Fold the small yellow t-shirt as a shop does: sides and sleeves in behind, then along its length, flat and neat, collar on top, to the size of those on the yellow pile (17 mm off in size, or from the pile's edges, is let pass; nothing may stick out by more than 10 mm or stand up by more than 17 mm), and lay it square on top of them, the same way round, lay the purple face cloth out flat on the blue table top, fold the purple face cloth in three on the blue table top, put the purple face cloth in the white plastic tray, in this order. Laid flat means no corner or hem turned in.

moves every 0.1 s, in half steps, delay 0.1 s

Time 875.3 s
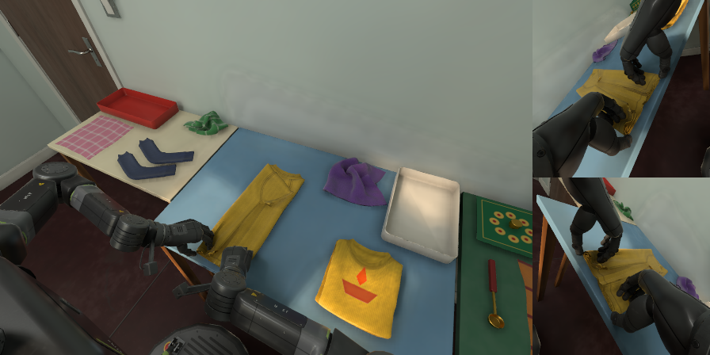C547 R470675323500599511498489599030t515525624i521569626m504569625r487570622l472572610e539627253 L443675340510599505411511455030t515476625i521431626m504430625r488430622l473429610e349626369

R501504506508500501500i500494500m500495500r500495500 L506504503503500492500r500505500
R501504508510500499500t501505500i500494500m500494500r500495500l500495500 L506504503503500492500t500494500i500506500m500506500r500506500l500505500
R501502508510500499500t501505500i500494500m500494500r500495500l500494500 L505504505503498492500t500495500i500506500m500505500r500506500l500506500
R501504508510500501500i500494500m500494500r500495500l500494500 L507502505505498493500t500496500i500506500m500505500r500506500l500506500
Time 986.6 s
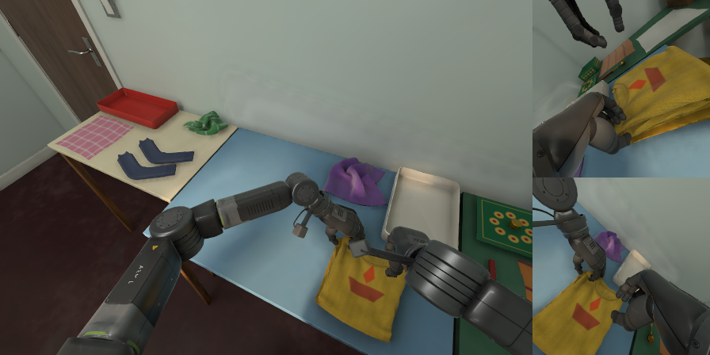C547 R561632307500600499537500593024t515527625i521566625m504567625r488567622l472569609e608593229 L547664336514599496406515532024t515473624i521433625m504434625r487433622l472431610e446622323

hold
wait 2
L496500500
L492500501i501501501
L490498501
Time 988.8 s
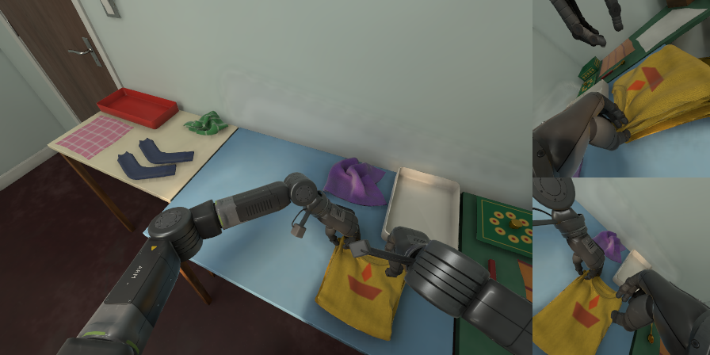C547 R560632307500600499537500593024t515527625i521566625m504567625r488567622l472569609e608593229 L547664336514599496406515532008t515466625i521444626m504443626r487445622l472443610e445622323

Lt500493499i500507499m500506499r500506499l500506500
L500500498t500493499i500508498m500506499r500505499
Lt500499500m500506500l501503500
Li500503499m500506499
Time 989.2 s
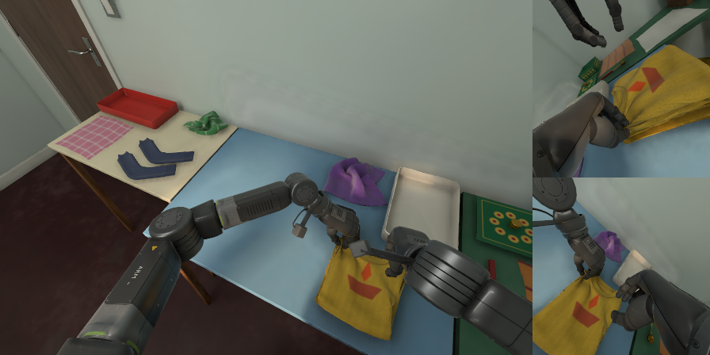C547 R560632307500600499537500593024t515527625i521566625m504567625r488567622l472569609e608593229 L547664336514599496406515532001t515464625i522448626m504448626r487452621l472450610e446622323

Lt501490497i499506498m500502498
Lt501483495i499508497m501503497
Lt502479493i498510496m501504497
L498500498498500500500
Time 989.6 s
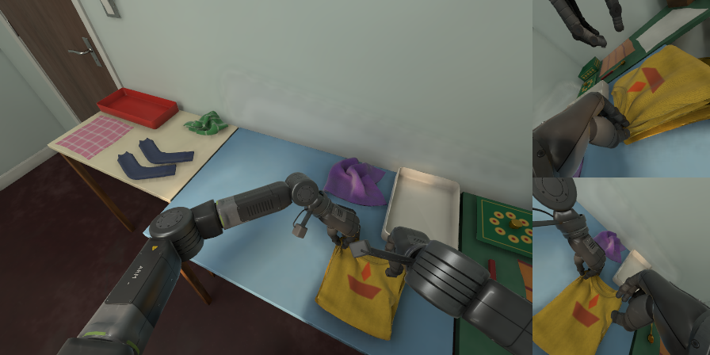C547 R560632307500600499537500593024t515527625i521566625m504567625r488567622l472569609e608593229 L547664336514599496406515532000t515464625i521449626m504449625r487453621l473451609e446622323

hold
hold
L500500498i500511496
Lt502484495i500509497m500503498r500498501l499498500
L498500500t501495498i501498500m500494500r500491501l498490501
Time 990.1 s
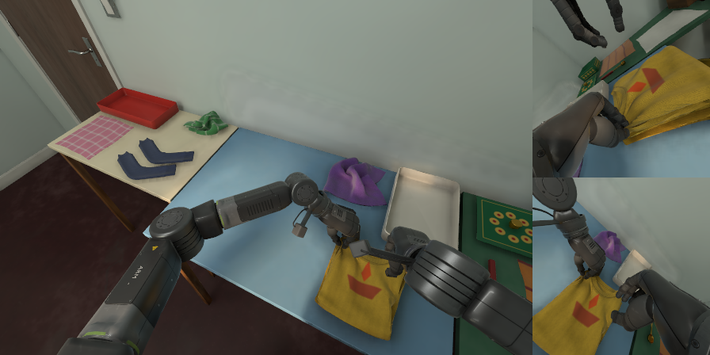C547 R560632307500600499537500593024t515527625i521566625m504567625r488567622l472569609e608593229 L547663336514599495406515532000t515464625i521449626m504449626r487453621l473451609e446622323

L496500500t500507499i500486500m500487499r499479502l499483501
L494500499t500512499i500482499m500487499r499477501l500480500
L494500499t500514500i500482498m500487500r500486499l501487499
L494498499i500485498r501496498l501493499
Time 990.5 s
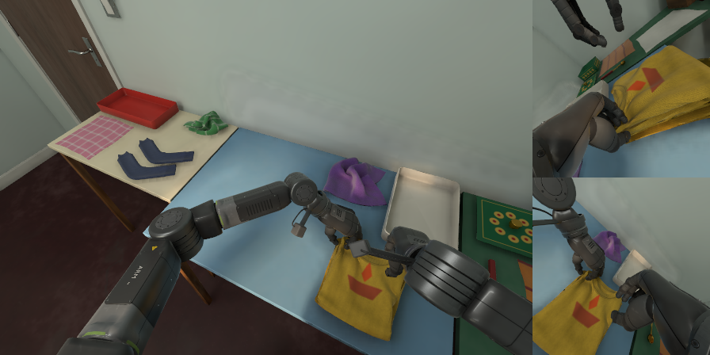C547 R560632307500600499537500593024t515527625i521566625m504567625r488567622l472569609e608593229 L546664336514599495406515532024t515474624i521434625m504435624r487430623l472430610e445623323

L494496499t500503500i500491499m500496501r501500499
L494494499t500499500
L494492501i500503501
L494490501i500505501
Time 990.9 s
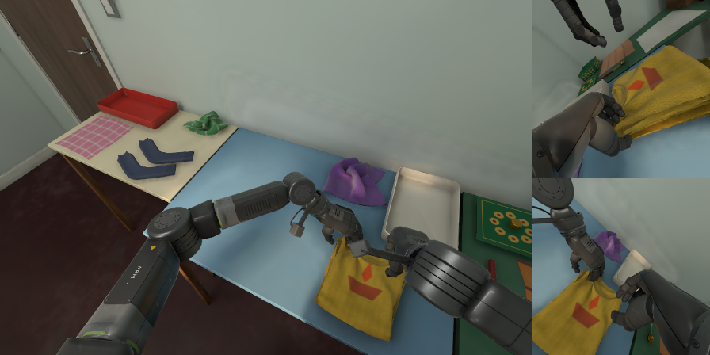C547 R560632307500600499537500593024t515527625i521566625m504567625r488567622l472569609e608593229 L545663336514599495406515532033t515476624i521426624m504430625r488430622l472428609e444622323

L496486500i500505501
L496480500
L494470501
L490464503e493476507
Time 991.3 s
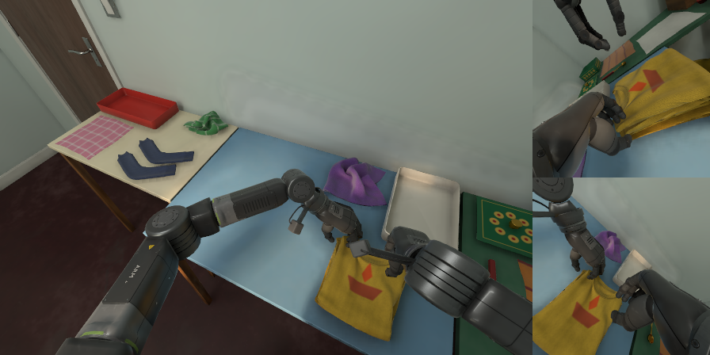C547 R561632307500600499537500593024t515527625i521566625m504567625r488567622l472569609e608593229 L544660337514599495406515532030t515476624i521431625m504431625r488430622l472428609e444621323

L477462509
L457464521
L438474531
L427486538
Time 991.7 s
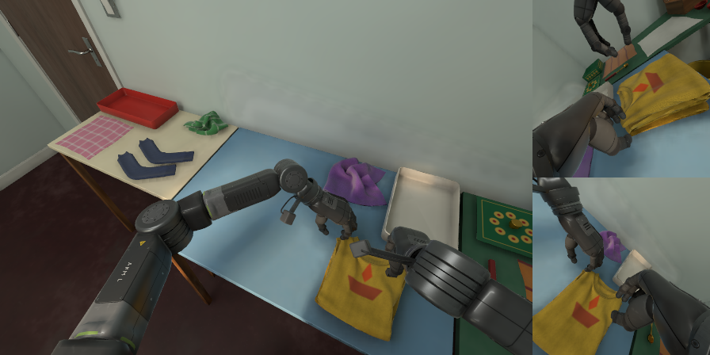C547 R561632307500600499537500593024t515527625i521566625m504567625r488567622l472569609e608593229 L537653340514599495406515532030t515476624i521431625m504431625r488430622l472428609e437617324

L438496531
L466500514
hold
L500498498
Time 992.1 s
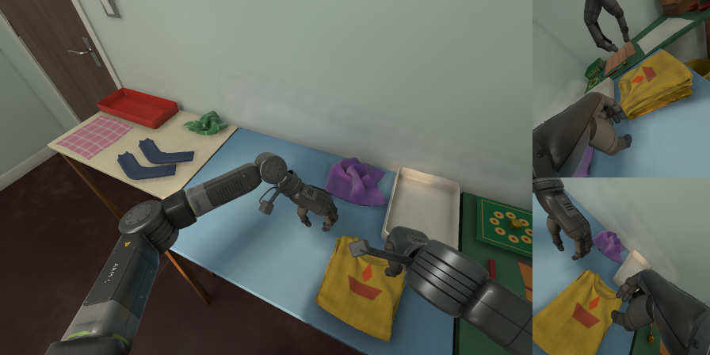C547 R560632307500600499537500593024t515527625i521566625m504567625r488567622l472569609e608593229 L529653345514599495407515532030t515476624i521431625m504431625r488430622l472428609e432618324

hold
Ri500501500
Rt515507500i501513501m500505502r499501500
Rt539524492i502536498m499524505r499512502l499504500
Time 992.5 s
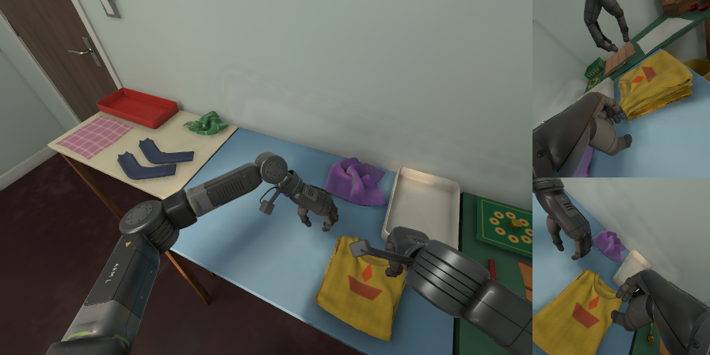C547 R560632307500600499537500593025t518528625i521569626m504568626r488567622l472569609e608593229 L529653345514599495406515532030t515476624i521431625m504431625r488430622l472428609e432618324

Rt549542476i504560485m499556498r497542499l495515499
Rt535555461i504560473m500568484r496558490l490537490
Rt503556456i503537477m501557474r496561474l489544480
Rt487538469i501515487l493535478
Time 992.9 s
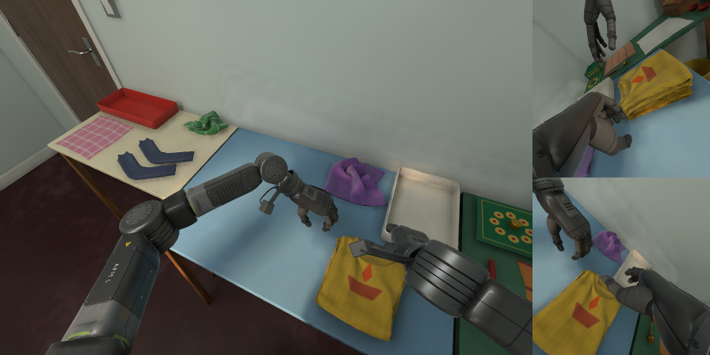C547 R560632307500600499537500593037t570586587i526637604m504639615r483627613l463604601e608593229 L529653345514599495406515532030t515476624i521431625m504431625r488430622l472428609e432618324

Rt488517487i501507493m501512489r499518485l498517486
Rt493505498m500506494r500505494l500507493
R500502498502498500500r500502498
R499522492510492499500m500502498
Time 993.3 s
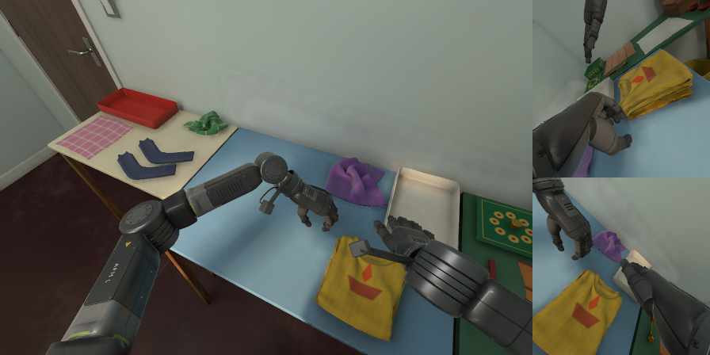C547 R560632307500600500537500593030t556604574i527644597m504653602r482645598l460622586e608593229 L529653345514599495406515532030t515476624i521431625m504431625r488430622l472428609e432618324

R498544486518486498500l500501499
R498558482523480497500
R498558482525478497500i500500499
R496558481525478497500
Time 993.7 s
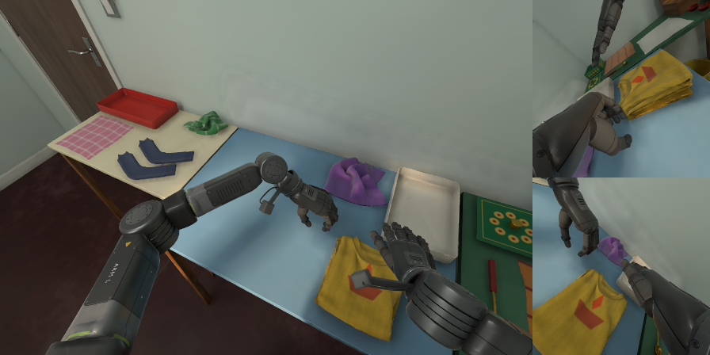C547 R560642305502599514525486596029t556604574i527644597m504653602r482645597l460623585e612602221 L529653345514599495406515532030t515476624i521431625m504431625r488430622l472428609e432618324

R496560479525480497500i500500499
R496560481523480497500e510544447
R496560481523480497500i500500501e508540445
R496560483525478497500
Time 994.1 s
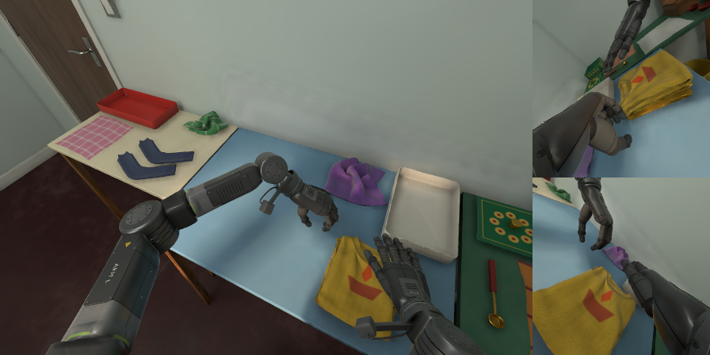C547 R560654302501595530511470595030t556604574i527644596m504653602r482645597l460623585e615611210 L529653345514599495406515532030t515476624i521431625m504431625r488430622l472428609e432618324

R496560481525478497500
R498560482523480497500
R498556484522480499500i500500499
R497538488514486500500
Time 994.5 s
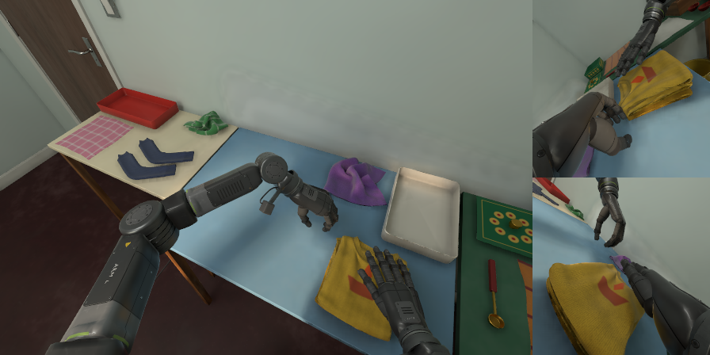C547 R559666300497589545496455589029t556604574i527643597m504653602r482645597l460623585e614620199 L529653345514599495406515532030t515476624i521431625m504431625r488430622l472428609e432618324

R499514494506494499500i500500499
hold
R498498500
hold
R498500498
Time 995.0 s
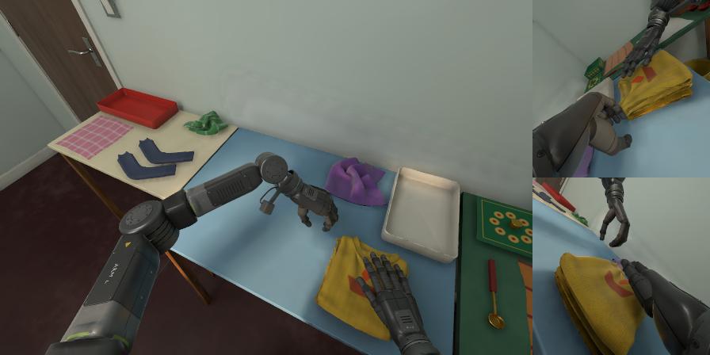C547 R559668299496588547494453588029t556604574i527643596m504653602r482645597l460623585e614622197 L529653345514599495406515532030t515476624i521431625m504431625r488430622l472428609e432617324

R498504498
R498510498
R498512500
R500510500
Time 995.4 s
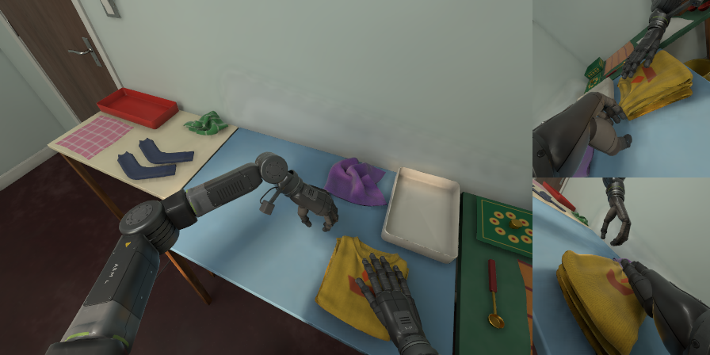C547 R559670299496588547494453588029t556604574i527643596m504653602r482645597l460623585e614623197 L529653345514599495406515532030t515476624i521431625m504431625r488430622l472428609e432617324

R500510500
R500510498
R498510498
R498510500
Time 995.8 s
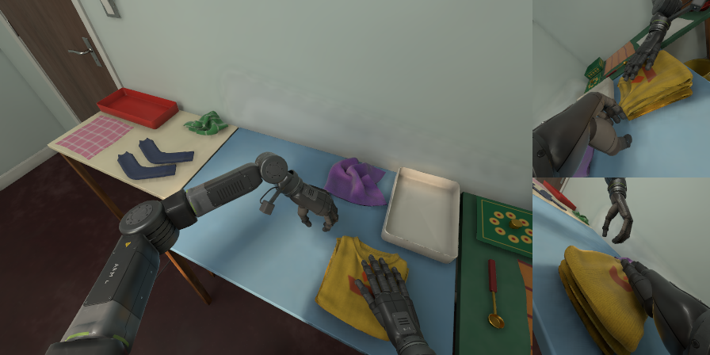C547 R559672299496588547494453588029t556604574i527643596m504653602r482645597l460623585e613624196 L529653345514599495406515532030t515476624i521431625m504431625r488430622l472428609e432617324

R498510500
R498510498
R500510498
R500510498
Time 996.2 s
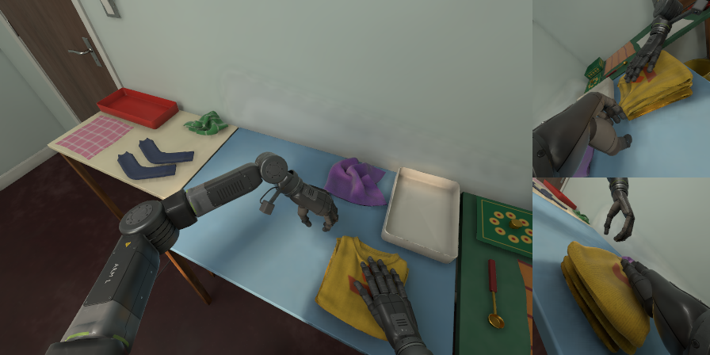C547 R559675299496588547494453588029t556604574i527643596m504653602r482645597l460623585e613626196 L529653345514599495406515532030t515476624i521431625m504431625r488430622l472428609e432617324

R500510498e500502502
R500510498e500500502
R500510498
R500510498
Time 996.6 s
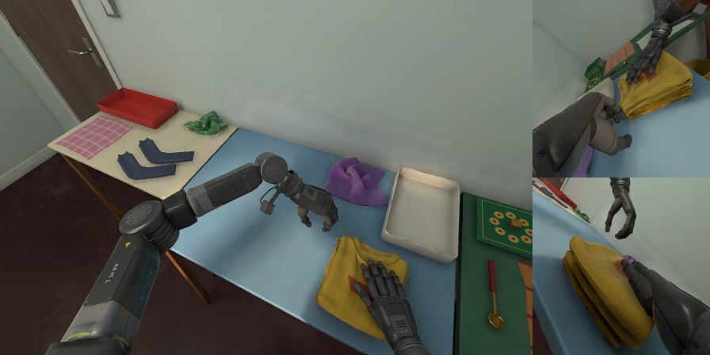C547 R559677299496588547494453588029t556604574i527643596m504653602r482645597l460623585e613626196 L529653345514599495406515532030t515476624i521431625m504431625r488430622l472428609e432617324

R500510498
R500510498
R500510498
R500510498
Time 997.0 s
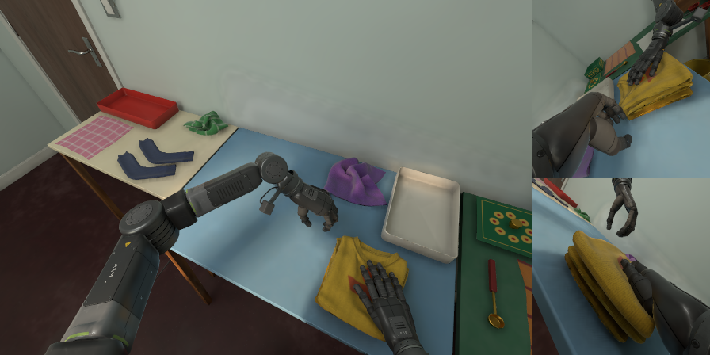C547 R560680299496588547494453588029t556604574i527643596m504653602r482645597l460623585e612628196 L529653345514599495406515532030t515476624i521431625m504431625r488430622l472428609e432617324

R500510498
R500512498
R500512498
R500514498i500500501
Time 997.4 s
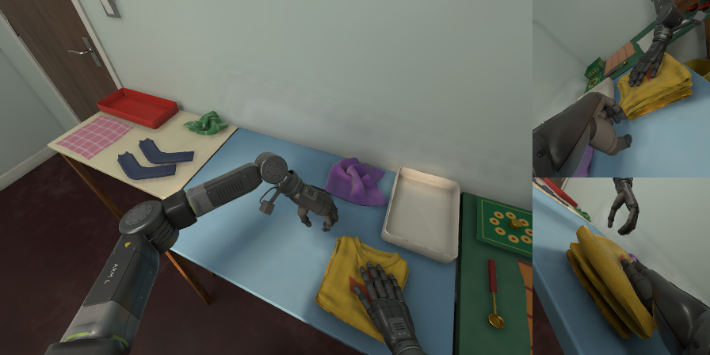C547 R560681299496588547494453588029t555604574i527644596m504654601r482645597l460623585e612629196 L529653345514599495406515532030t515476624i521431625m504431625r488430622l472428609e432617324

R500516498t500499501
R500498500500500500500
R500498498r500499501l499499501
Ri500499501
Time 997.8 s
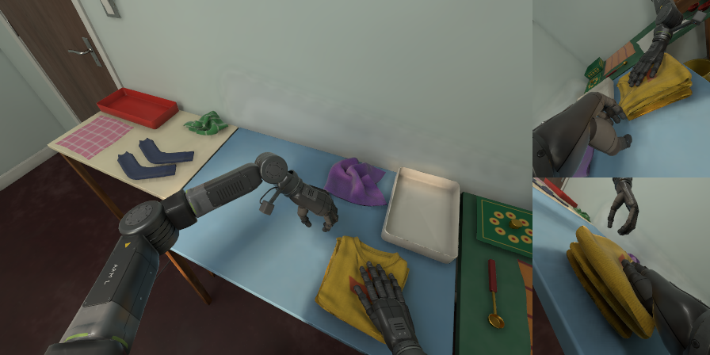C547 R560681299496588547494453588030t555604574i527644597m504654601r482645597l460623585e612629196 L529653345514599495406515532030t515476624i521431625m504431625r488430622l472428609e432618324

hold
Rt502499501l500499501
hold
hold
Rl500500501
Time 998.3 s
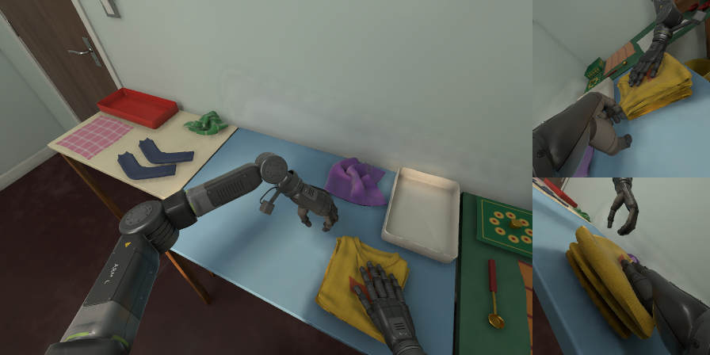C547 R560681299496588547494453588030t556604575i527643597m504654601r482645598l460622585e612629196 L529653345514599495406515532030t515476624i521431625m504431625r488430622l472428609e432617324

hold
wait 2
Rt500500499
R500506498l501500500
R500510498l501500499
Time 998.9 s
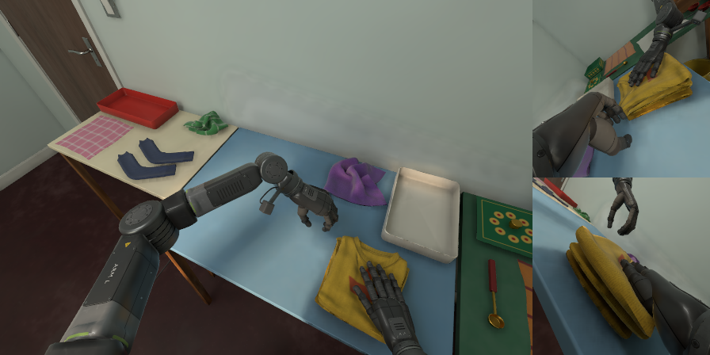C547 R560681299496588547494453588030t555604574i527643597m504654601r482645598l460623586e612629196 L529653345514599495406515532030t515476624i521431625m504431625r488430622l472428609e432617324

R498512498
R498512498t501499501l500500499
Rt502499501i499499500l500499499
R498514498l500500499
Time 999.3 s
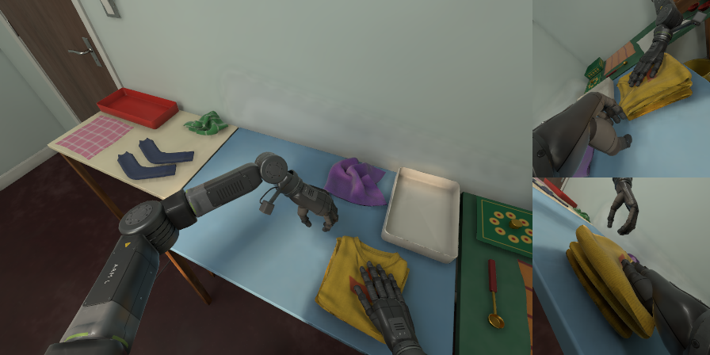C547 R560681299496588548494452588029t554604574i527644597m504654601r482645598l461622587e612629196 L529653345514599495406515532030t515476624i521431625m504431625r488430622l472428609e432617324

Rt502499501r500500499l500500498
Rl499502495
Rl499501497
R500514498l499502494
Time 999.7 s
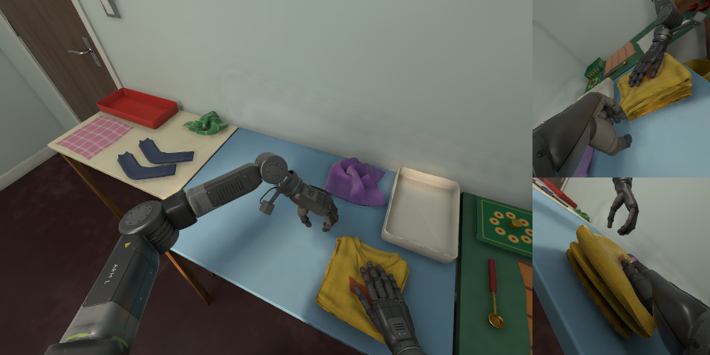C547 R560682299495588548494452588029t555604574i526643596m504654601r482645597l460623585e612629196 L529653344514599495406515532030t515476624i521431625m504431625r488430622l472428609e432618324

Rr500500501l499502495
Ri501500501
Rm500499501l500500502
Rl501498505
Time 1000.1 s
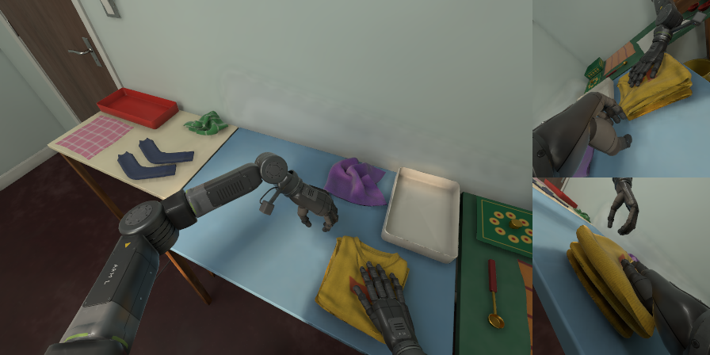C547 R560682299495588547494452588030t555604574i527644596m504654601r482646597l459625579e612629196 L529653344514599495406515532030t515476624i521431625m504431625r488430622l472428609e432617324

Rr500499501
R500514498t501499502i500499501l501498503
Rr500499501l500499502
Ri500499501
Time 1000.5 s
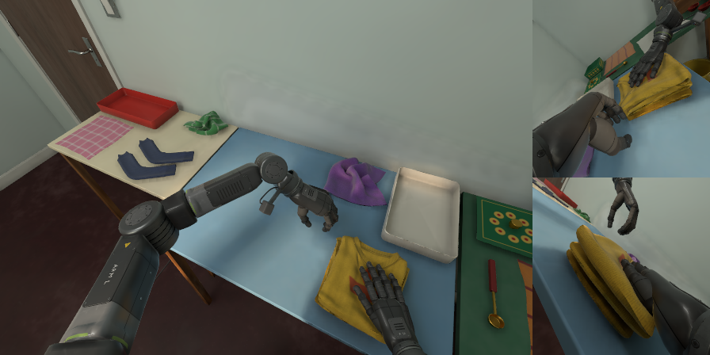C547 R559682299495588547494452588030t556604574i527643597m504653602r482645597l460623584e612629196 L529653344514599495406515532030t515476624i521431625m504431625r488430622l472428609e432617324

Rt502498501
R502494498t501499501r500499501l501499502
R500460498
R496440500500508498500
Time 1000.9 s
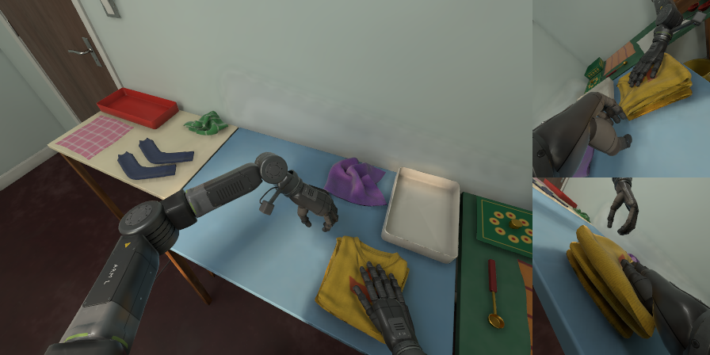C547 R560680299495588547494453588030t557603575i527643597m504653602r482644598l460623585e612628196 L529653345514599495406515532030t515476624i521431625m504431625r488430622l472428609e432618324

R487440505500518498500l500501498
R477458507500526498500t499501499i500501500r500501499
R466470516500530498500e482526566
R453476525500532498500t499501499l499501498e471536589
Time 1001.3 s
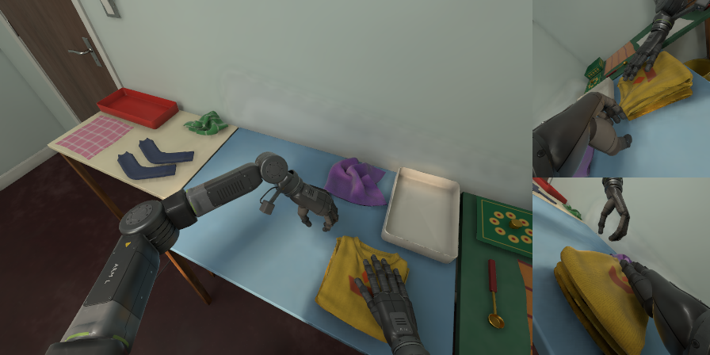C547 R557671300502588547505453588030t557603575i527644597m504653602r482645598l461622587e611629203 L529653345514599495406515532030t515476624i521431625m504431625r488430622l472428609e432617324

R442480531498532498500i500500499
R431486536498532498500i500501499
R421490541500532498500i500500499
R434494533500524498500e426540598
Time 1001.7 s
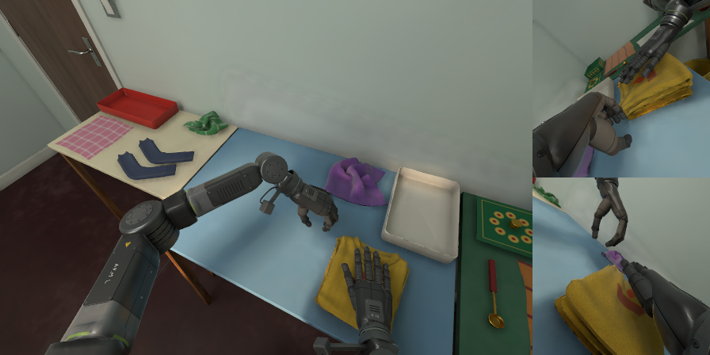C547 R546667307513589545524454585030t556604574i527644596m504653602r482645597l460621588e599639225 L529653345514599495406515532030t515476624i521431625m504431625r488430622l472428609e432617324

R462494518500514498500i500499501
hold
hold
R502500496
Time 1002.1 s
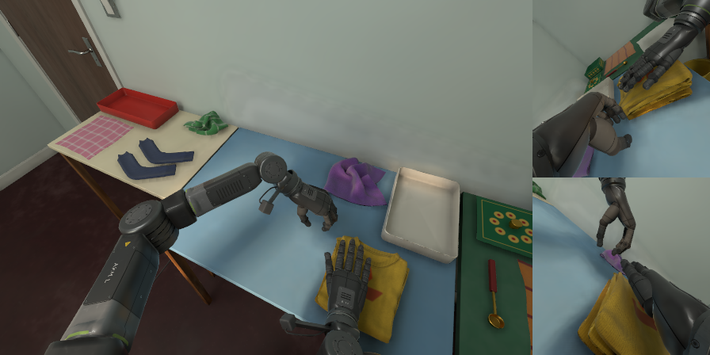C547 R539667310518588543532453582029t556604574i527643597m504653602r482645597l460621588e594642232 L529653345514599495406515532030t515476624i521431625m504431625r488430622l472428609e432617324

hold
hold
R500516504
R501534508
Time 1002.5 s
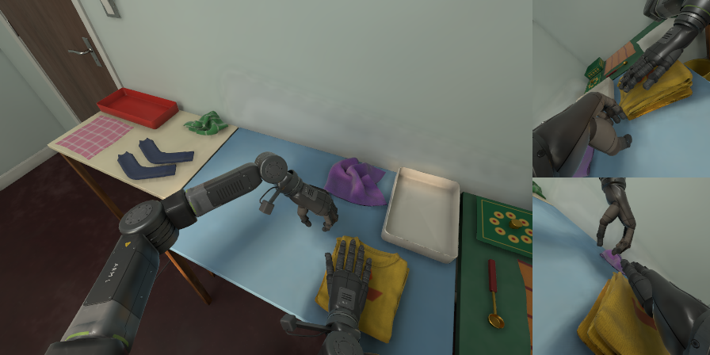C547 R540667310518588543531453583029t556604574i527643597m504653602r482645597l460621588e594642232 L529653345514599495406515532030t515476624i521431625m504431625r488430622l472428609e432617324

R501544510
R501540510
R501526506
hold
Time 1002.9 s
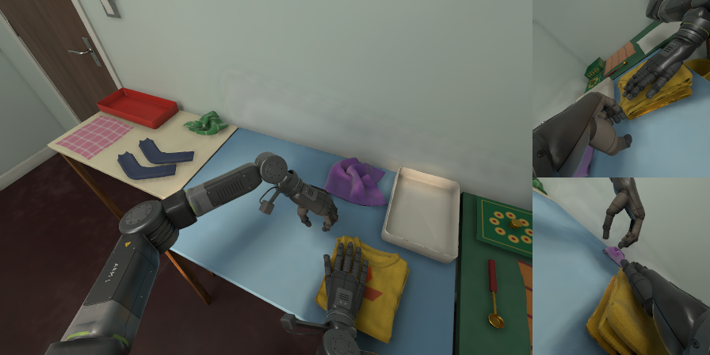C547 R540675312518588543531453583029t556604574i527643597m504653602r482645597l460621588e592645230 L529653345514599495406515532030t515476624i521431625m504431625r488430622l472428609e432618324

hold
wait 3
R498502498
R498508498
R500510498e500498500
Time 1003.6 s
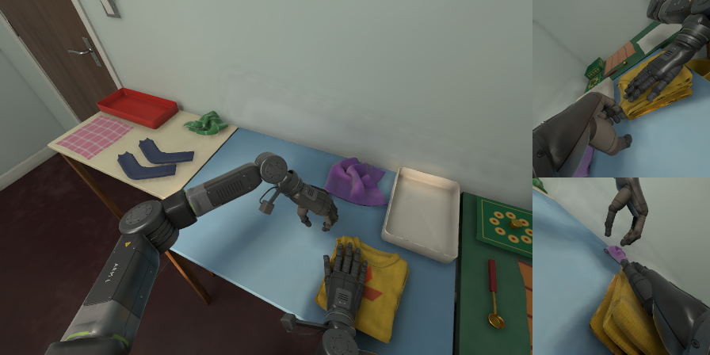C547 R540676313518588543531453583029t556604574i527643597m504653602r482645597l460621588e592646230 L529653345514599495406515532030t515476624i521431625m504431625r488430622l472428609e432618324

R500510500
R500510500
R498512498
R500510498
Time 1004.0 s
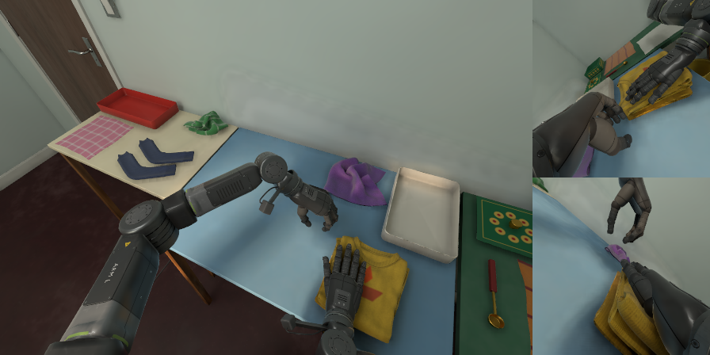C547 R540679313518588543531453583029t556604574i527643597m504653602r482645597l460621588e592646230 L529653345514599495406515532030t515476624i521431625m504431625r488430622l472428609e432617324

R500510498
R500512498
R498512498t499500500
R498514498
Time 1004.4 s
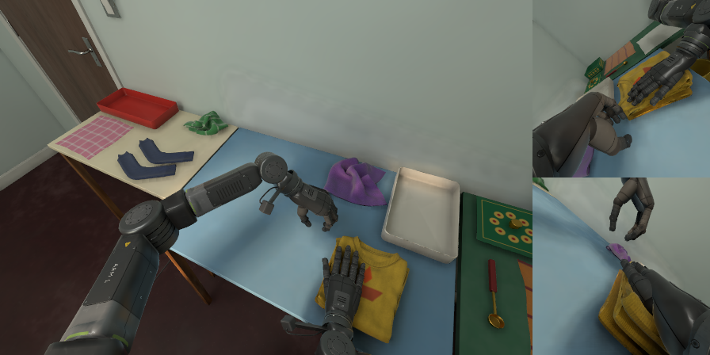C547 R540681313518588544531453582030t556604574i527644596m504653602r482645597l460621588e591647229 L529653345514599495406515532030t515476624i521431625m504431625r488430622l472428609e432617324

R500516498
R500520498l500503496
R500498498m500501500l500503496
Rt502499500i500499501l500503495
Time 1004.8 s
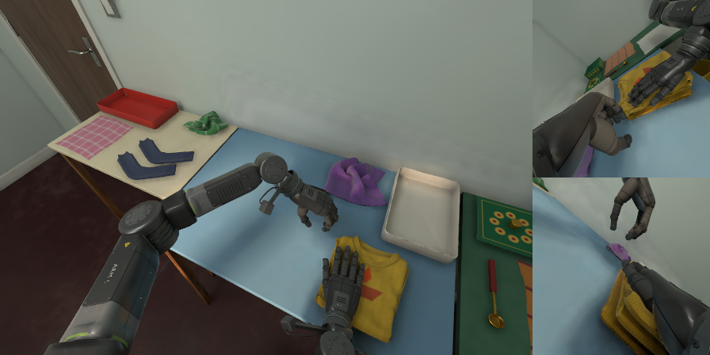C547 R540682313517588544532453582029t554604574i527644596m504654601r482645597l460622586e591647229 L529653344514599495406515532030t515476624i521431625m504431625r488430622l472428609e432617324

Rm500499501l499503495
Rt502500500i500499501m500500499l499502495
Rm500501498l499503494
Rm500502498l500502497
